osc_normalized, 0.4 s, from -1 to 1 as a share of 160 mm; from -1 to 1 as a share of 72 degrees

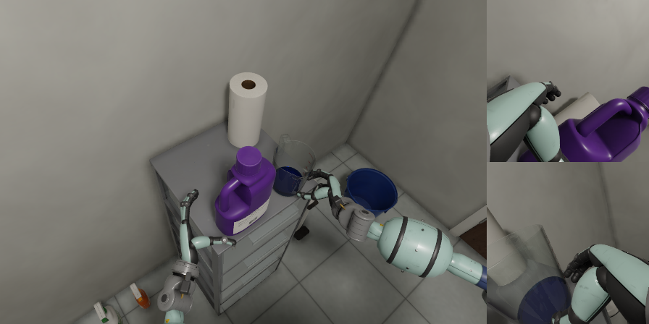R 630 90 38, 31 76 -58, 93 -38 0, 58, tips 15 10 124, 24 83 125, 6 83 125, -10 40 66. L 458 327 106, 72 -69 10, -68 -72 -15, 96, tips 15 34 108, 21 -127 109, 4 -128 110, -12 -129 106. Camera 102 260 838, 59 2 -81, 13 -99 6

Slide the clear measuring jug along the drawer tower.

[0.038, 0.093, 0.000, 0.000, 0.000, 0.000, -0.20, 0.000, 0.000, 0.000, -0.001, -0.006, 0.000, 0.000, 0.000, 0.000, 0.000, 0.000, 0.000, -0.221, 0.216, 0.019, 0.000, 0.000, 0.000, -1.00, 0.000, 0.000, 0.000, 0.000, 0.000, 0.000, 0.000, 0.000, 0.000, 0.000, 0.000, 0.000]
